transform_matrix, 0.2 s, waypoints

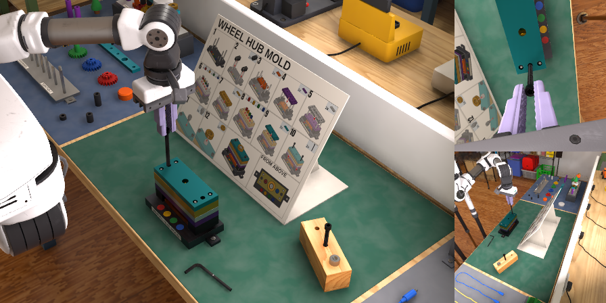R 580 132 1081, 1 4 -100, -100 0 -1, 12. Base. Camera 56 -748 1861, 47 61 -64, 79 -61 0
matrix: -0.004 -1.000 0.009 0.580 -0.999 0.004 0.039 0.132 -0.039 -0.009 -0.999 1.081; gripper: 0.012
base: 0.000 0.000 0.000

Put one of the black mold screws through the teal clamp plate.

matrix: -0.003 -1.000 0.009 0.580 -0.999 0.004 0.039 0.135 -0.039 -0.009 -0.999 1.069; gripper: 0.000
